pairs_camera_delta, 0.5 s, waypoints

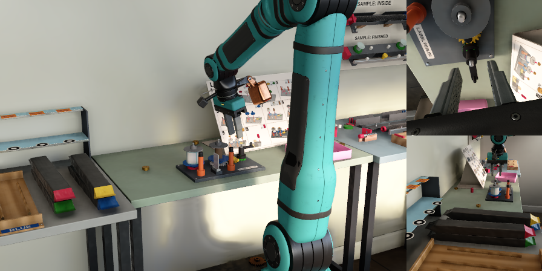R 102 -10 1671, 22 89 40, -53 -23 81, 34. Camera 568, -1 -96 -28

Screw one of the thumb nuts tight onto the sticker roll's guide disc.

position x=-135 y=-4 z=-31 rotation rx=-5.4 ry=-34.0 rz=-5.4
